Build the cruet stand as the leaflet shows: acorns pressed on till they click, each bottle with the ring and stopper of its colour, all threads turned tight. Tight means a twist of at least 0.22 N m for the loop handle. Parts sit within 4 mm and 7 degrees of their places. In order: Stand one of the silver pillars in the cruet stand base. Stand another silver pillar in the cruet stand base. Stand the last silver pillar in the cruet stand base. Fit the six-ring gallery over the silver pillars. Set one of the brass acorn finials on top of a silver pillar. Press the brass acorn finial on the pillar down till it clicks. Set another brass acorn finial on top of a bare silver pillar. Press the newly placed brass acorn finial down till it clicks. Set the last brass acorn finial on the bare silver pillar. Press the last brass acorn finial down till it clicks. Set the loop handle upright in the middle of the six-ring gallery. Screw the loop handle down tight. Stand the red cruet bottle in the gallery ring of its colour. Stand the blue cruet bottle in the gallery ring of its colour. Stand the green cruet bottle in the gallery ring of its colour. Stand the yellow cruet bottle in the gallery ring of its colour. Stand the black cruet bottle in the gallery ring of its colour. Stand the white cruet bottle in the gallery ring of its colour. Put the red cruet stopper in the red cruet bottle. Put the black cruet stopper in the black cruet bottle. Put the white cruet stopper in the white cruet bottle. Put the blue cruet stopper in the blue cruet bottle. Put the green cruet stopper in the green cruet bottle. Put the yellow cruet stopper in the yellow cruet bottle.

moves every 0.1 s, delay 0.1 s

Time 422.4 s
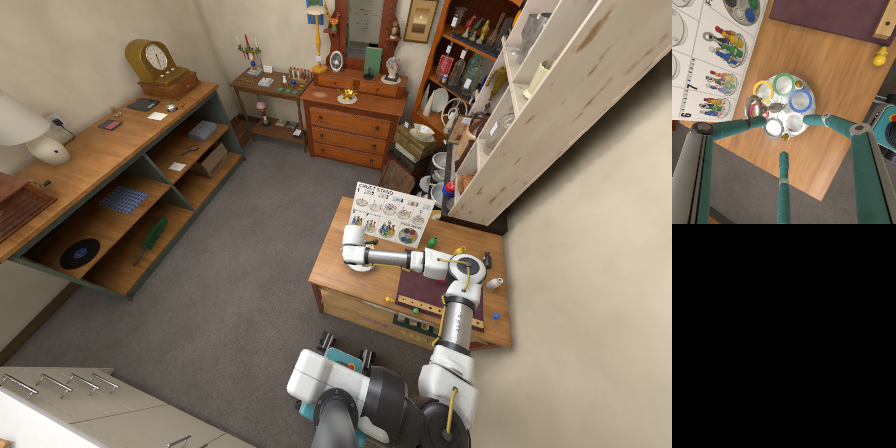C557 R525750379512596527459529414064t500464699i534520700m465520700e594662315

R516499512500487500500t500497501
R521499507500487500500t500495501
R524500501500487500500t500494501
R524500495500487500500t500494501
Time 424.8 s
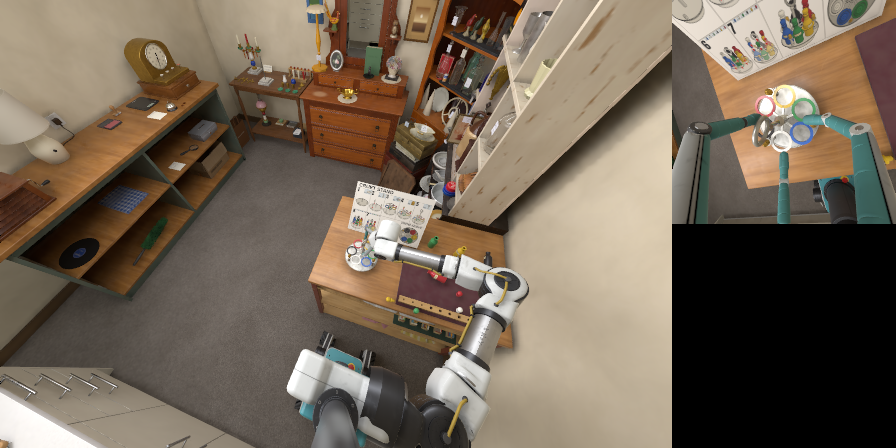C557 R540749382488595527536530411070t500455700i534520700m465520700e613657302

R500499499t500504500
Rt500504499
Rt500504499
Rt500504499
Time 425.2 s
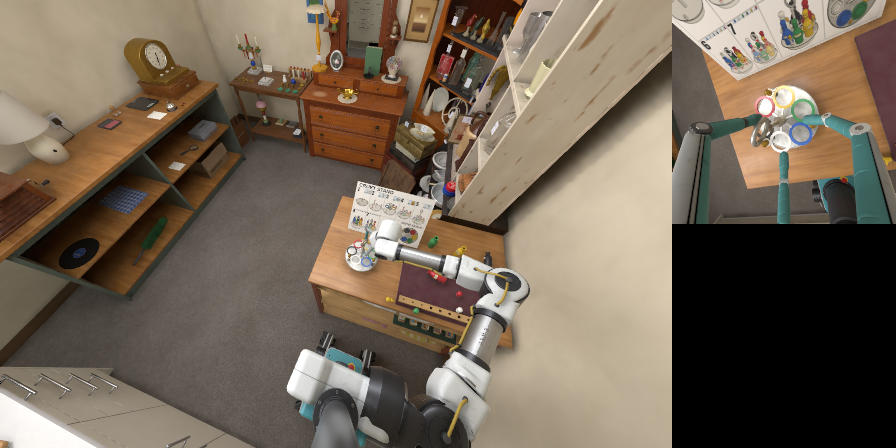C557 R540749382489595527535530411069t500457700i534520700m465520700e613657301

R499496502
R499490508t500504500
R498482512498500499500
R497473512493500497500
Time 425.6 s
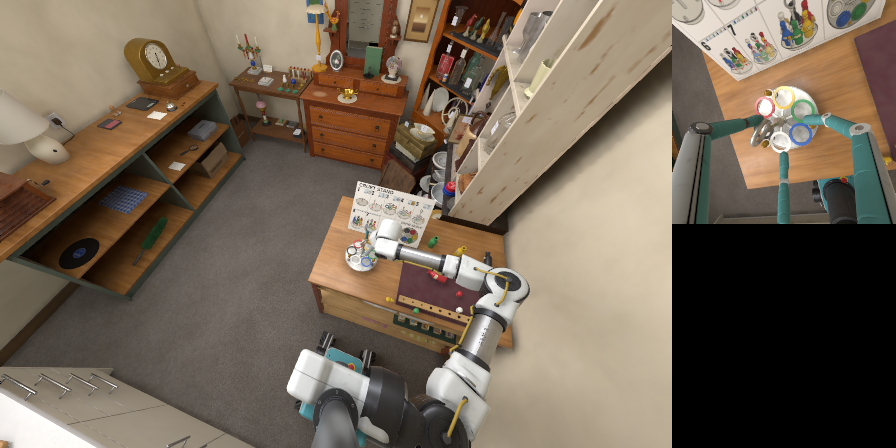C557 R540747384489596527535529411066t500462699i534520700m465520700e612656302

R491468516487499494500t500499500
R480469526482497492500t500498500
R470475536481495492500
R464486539485494493500
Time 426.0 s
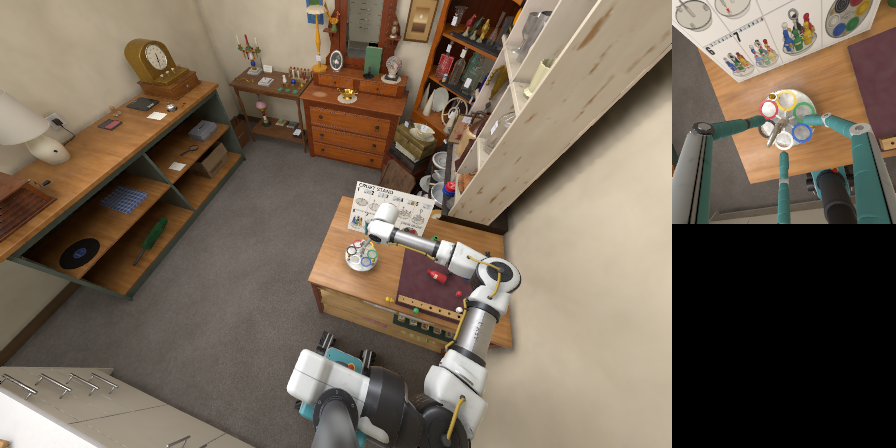C557 R537738390494599513538514409067t500460699i535520700m465520700e595649314

R466494537491494495500
R472498533495495497500
R479499526498496498500e449509516
R488499516e467505510
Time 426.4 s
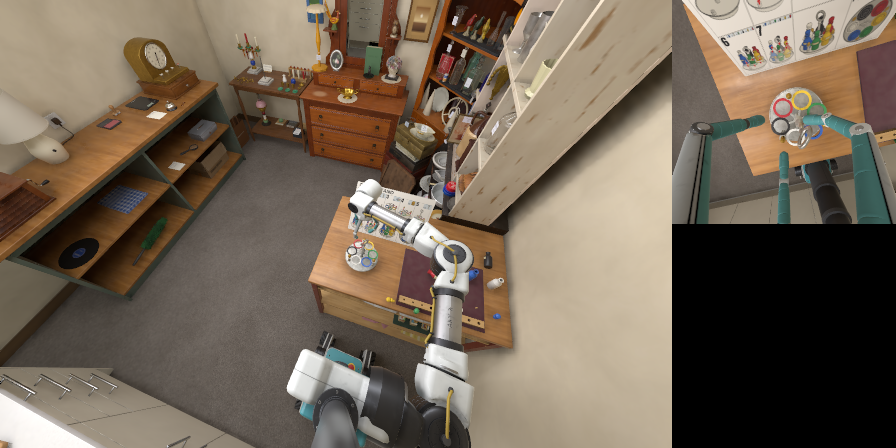C557 R528736401499600500545501411067t500460699i535520700m465520700e574652322

R494499507e484502505
Re495502502
hold
R500499499500500500500
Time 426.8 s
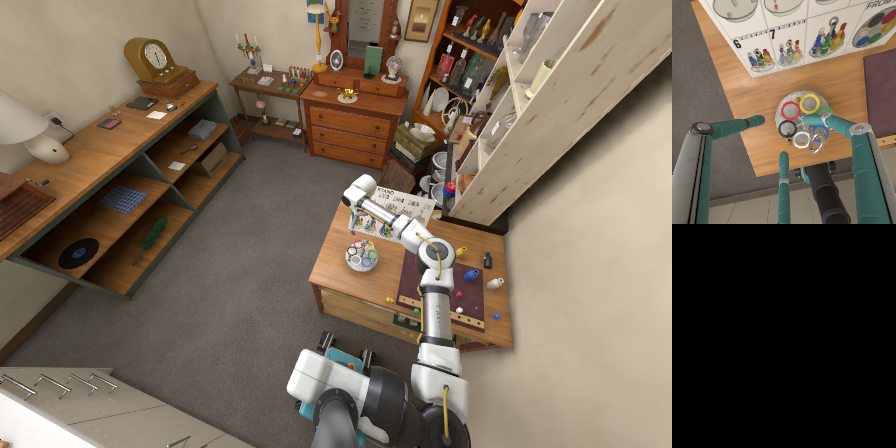C557 R526737404500600500546500411067t500460699i535520700m465520700e571653323

hold
hold
Rt500506500
Rt500502502
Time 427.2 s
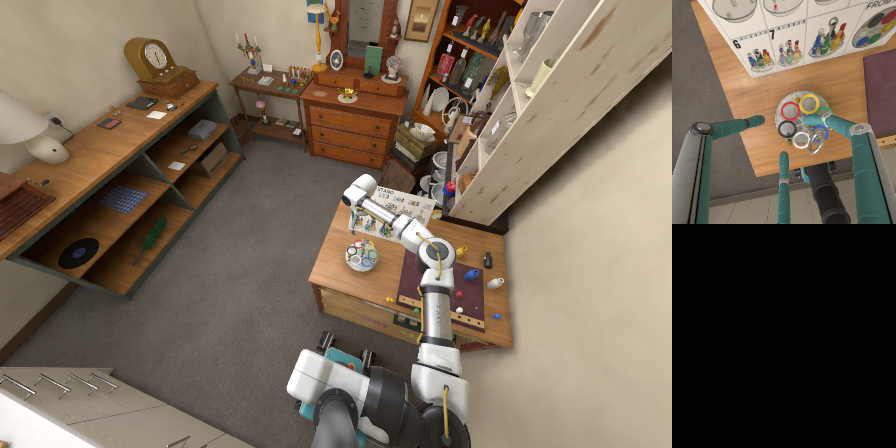C557 R526736404500600500546500411067t500460699i535520700m465520700e570652323

Rt500509499
Rt500509499
Rt500509499
Rt500508498
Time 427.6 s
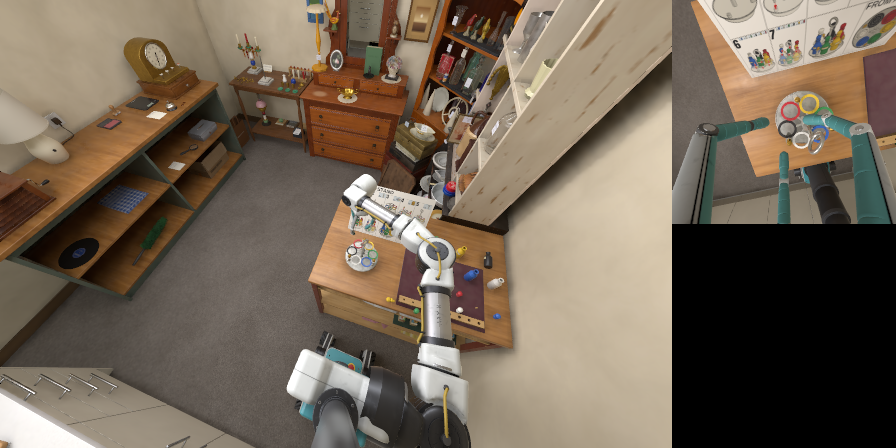C557 R526736404500600500546500411060t500471699i535520700m465520700e570652323

Rt500508498
Rt500508498
Rt500508498
Rt500508498
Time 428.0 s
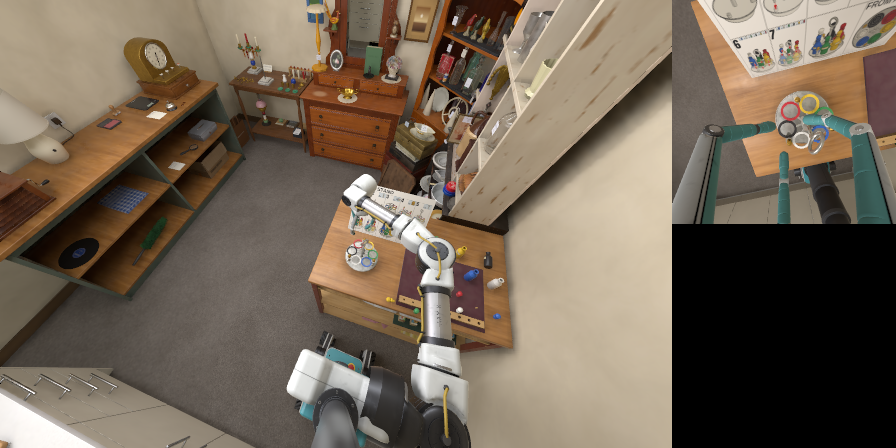C557 R526736404500600500546500411052t500483696i535520700m465520700e570652323

Rt500508498
Rt500508497
Rt500508497
Rt500508497
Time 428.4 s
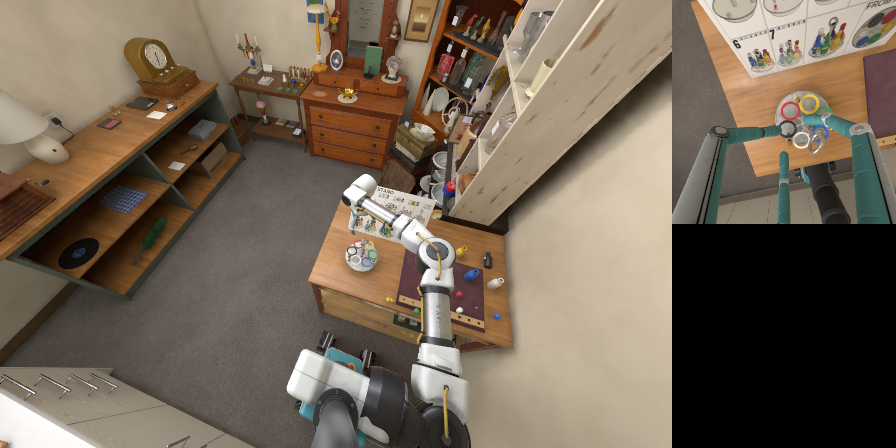C557 R526736404500600500546500411045t500494693i535520700m465520700e570652323

R498505499t500508497
R498516499500499500500t500508497e496507501
R497527499t500508497
R497531499t500508496
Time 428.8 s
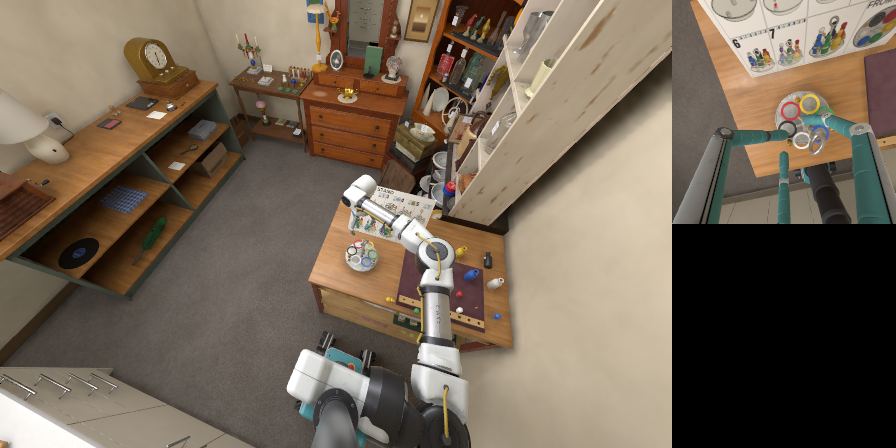C557 R526741404500600500547500412043t500504689i535520700m465520700e570655323

R497531499500499500500t500507496
R497528499t500507496
R498525499501498500500t500507496
R498523499t500507496
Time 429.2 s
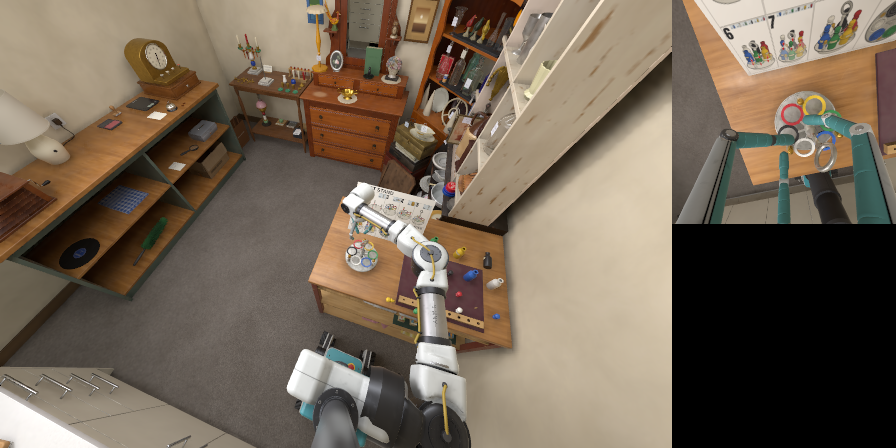C557 R525751404500600500547500412049t500513684i535520700m465520700e568661323

R498517499t500507496
R498510499t500507495
Rt500507495
Rt500507495
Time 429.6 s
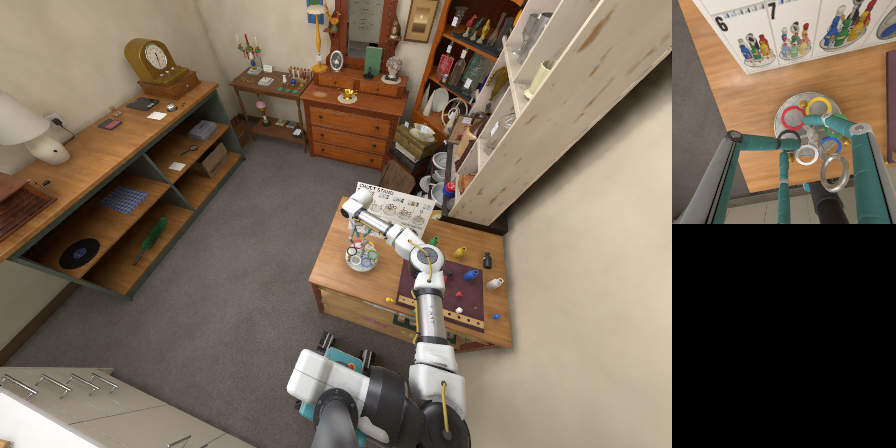C557 R525757404500600500548501413056t500524677i535520700m465520700e568664323

Rt500506495
Rt500506495
Rt500506495
Rt500506495
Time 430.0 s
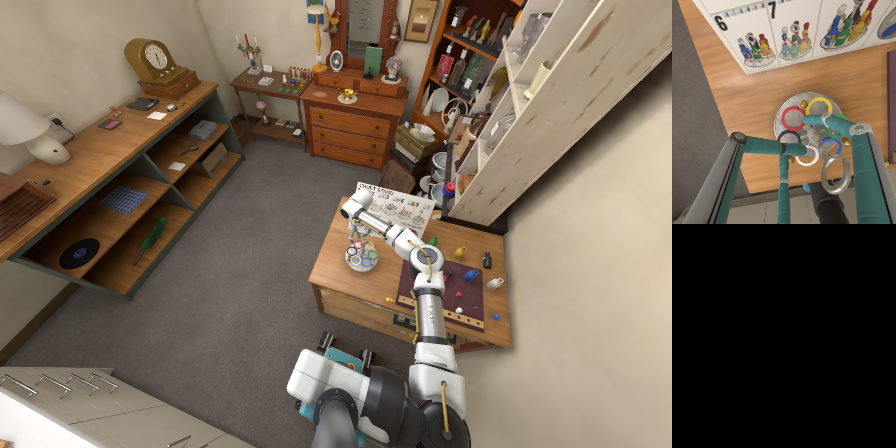C557 R525757404500600500548501413062t500532671i535520700m465520700e568664323

Rt500506495
Rt500505496
Rt500505496
Rt500505497
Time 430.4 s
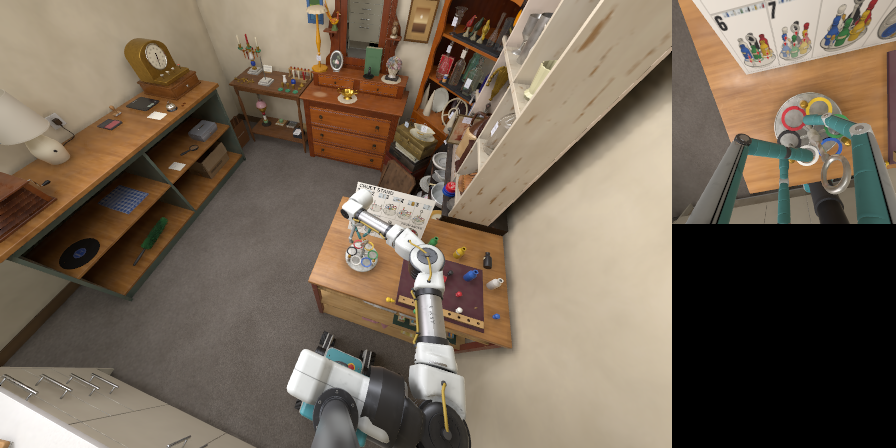C557 R525757404500600500548501413066t500538665i535520700m465520700e568664323

Rt500504497
Rt500504497
Rt500504497
Rt500504497
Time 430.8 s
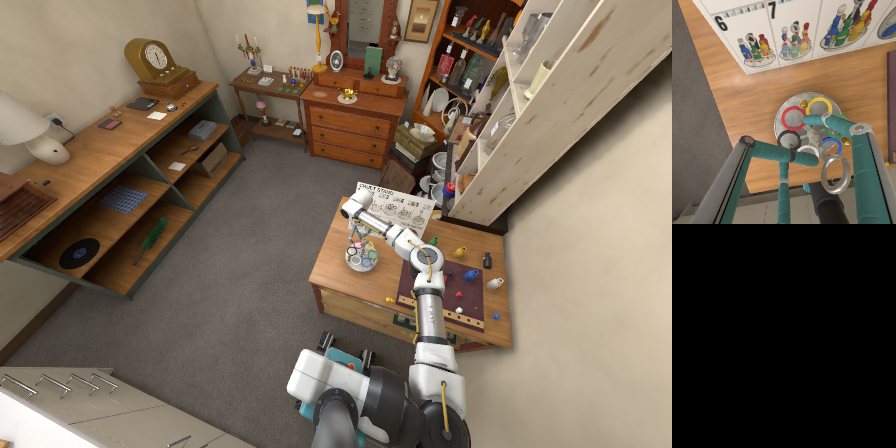C557 R525756404500600500548501413071t500546660i535520700m465520700e568664323

Rt500504497
Rt500504497
Rt500504497
Rt500504497
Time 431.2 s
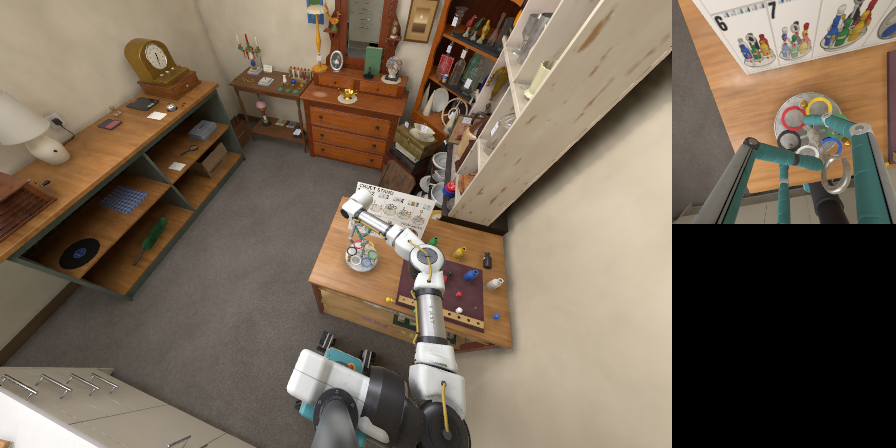C557 R525756404500600500548501413074t500551656i535520700m465520700e568664323

hold
Rt500502498
Rt500501499
R500500498
R503502492
R507505486
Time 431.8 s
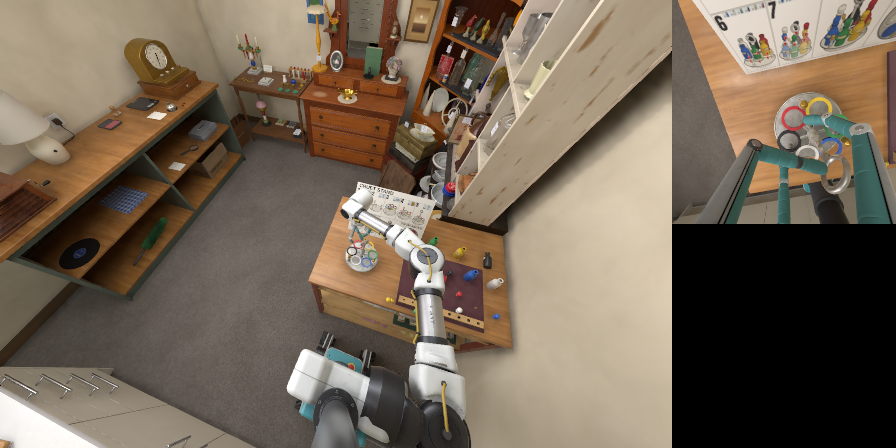C557 R526757403500600500548501413076t500553654i535520700m465520700e569664323

R510508480e525499494
R511509477e527499493
R511510475e526497493
R511511475e526501492
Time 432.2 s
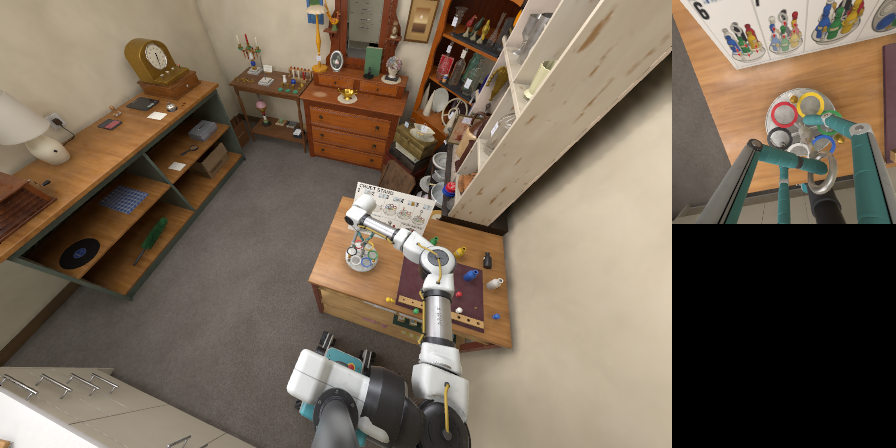C557 R529760397500600501548501412076t500553654i535520700m465520700e578664321

R510510479e521502493
R509509483499503500500
R506505490499521500500
R505503495500541500500
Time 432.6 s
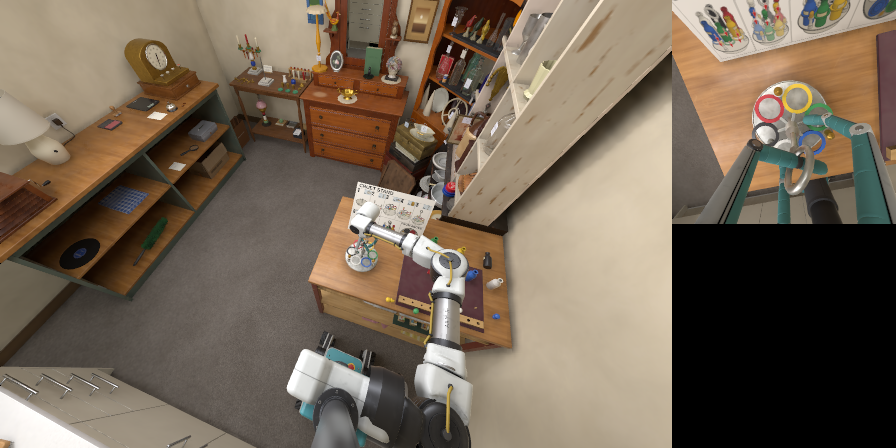C557 R533763391500600500544500410076t500553654i535520700m465520700e584664319

R505502499500556500500e503502499
R505502499500562500500e501499500
R505502498500564500500t500499502
R504503497500565500500t500497504
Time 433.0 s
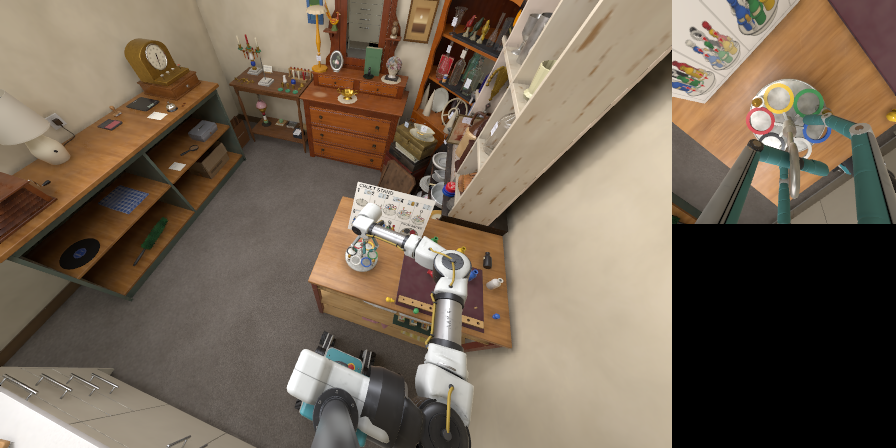C557 R535764391500600501469501405077t500555652i535520700m465520700e586664319

R503504496500565500500t500496505e503501499
R502504496499565499500t500495506
R502504495499565499500
R501504495499565499500e502502499
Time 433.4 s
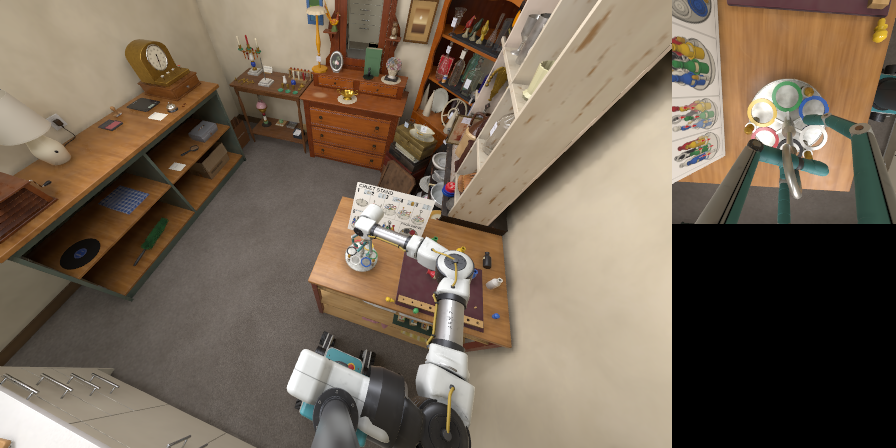C556 R536764390500600501418500443076t500554653i535520700m465520700e587663319

R501504494499565499500e503499498
R500504494499565499500e502500499
R499504494499565500500e503501499
R498504494499565500500e502500499
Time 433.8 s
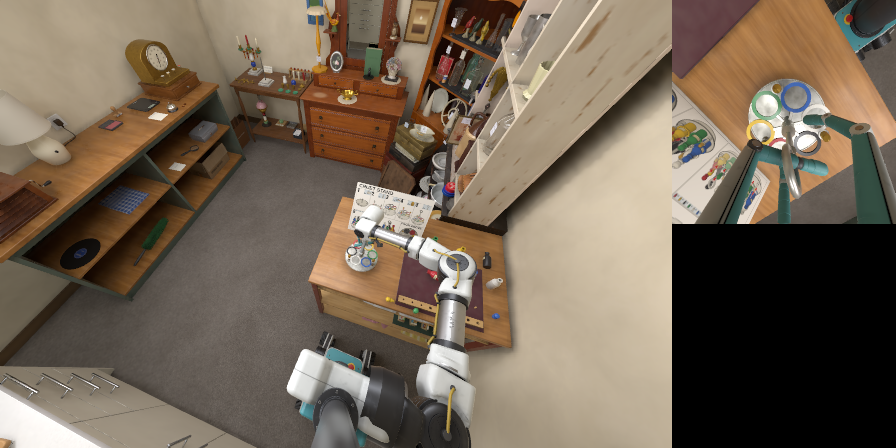C556 R537764388500600501401500513076t500554653i535520700m465520700e589662318

R497504494499566500500
R496504494499566499500
R495504494499565499500e499502500
R495504495499565500500e498501501
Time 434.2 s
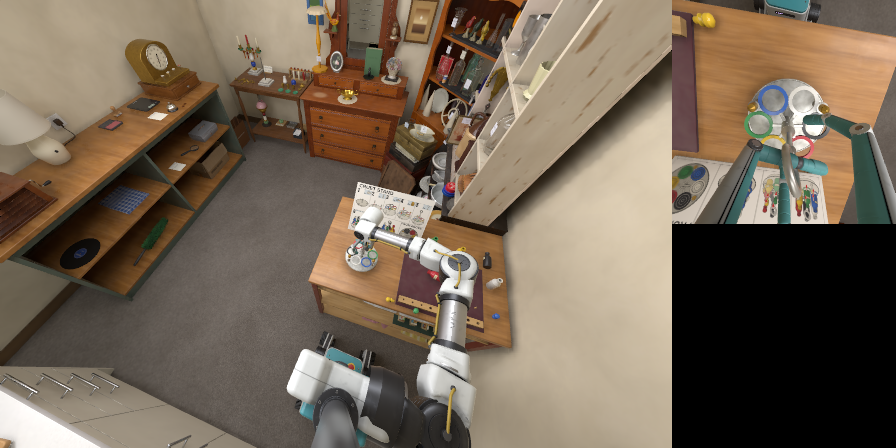C557 R536764386500600501436500577076t500554653i535520700m465520700e590662318

R494504496499565500500e497501501
R494504497499565500500e496502502
R493504498499565500500e496503501
R493504498499564500500e495503502
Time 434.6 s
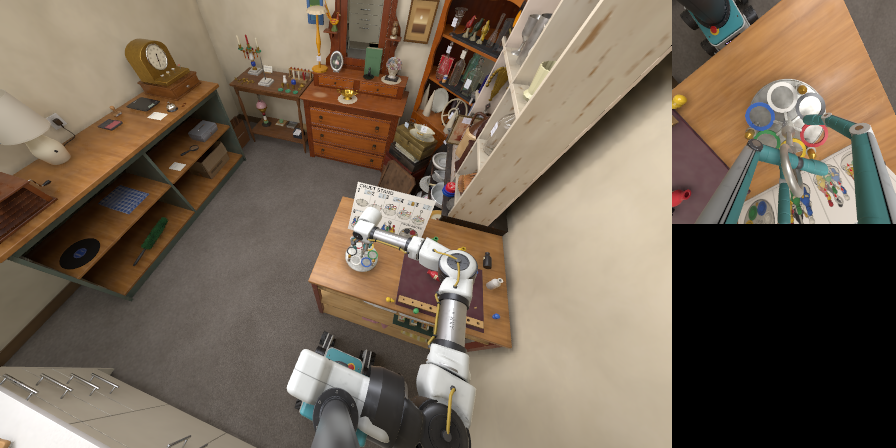C557 R534763386500600500505500600076t500554653i535520700m465520700e589661318

R494505499499558500500e495504502
R494505499500550500500e495502502
R495505499500540500500
R496505499500532500500
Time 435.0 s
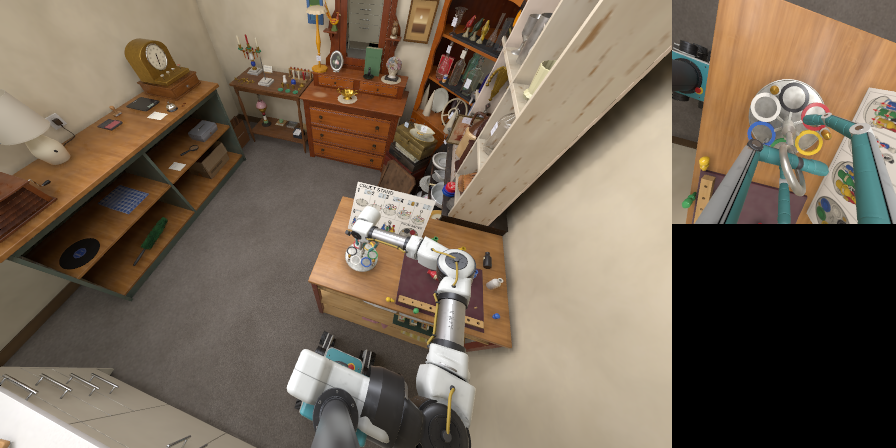C557 R532764386500600500560500580076t500554653i535520700m465520700e587661318

R497505499499521500500
hold
hold
hold
